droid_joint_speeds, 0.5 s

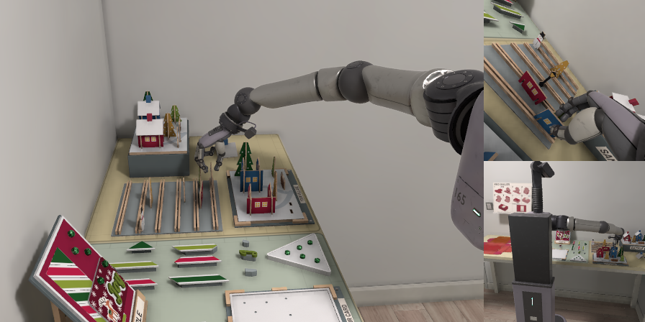R joints 65 79 93 49 -51 -41 -48, 466 -584 61, 0 0 -100, 100 0 0, 15, tips 12 26 105, 20 53 106, 5 53 105, -9 34 55. Torso joints 796. Base. Camera 511 542 614, -10 -90 -43, -99 11 1

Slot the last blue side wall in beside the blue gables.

[0.00, 0.00, 0.00, 0.00, 0.00, 0.00, 0.00, 0.96, 0.000, 0.012, 0.000, 0.000, -0.014, 0.000, 0.000, -0.010, 0.000, 0.000, 0.000, 0.000, 0.000, 0.000, 0.000, 0.000]
